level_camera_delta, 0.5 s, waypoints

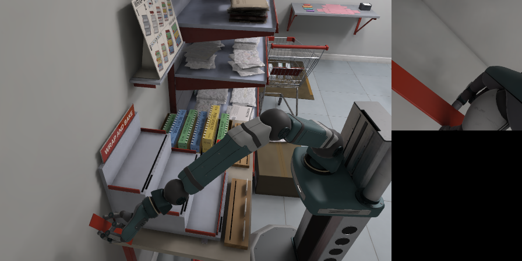R -275 712 447, -97 13 20, -15 31 -94, 17, tips 15 25 124, 15 69 125, 7 45 63. Base. Camera 1845, 0 62 78, 100 1 0

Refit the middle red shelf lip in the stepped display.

R423540506529495510485t501515496i502487497m500500500 B500500500
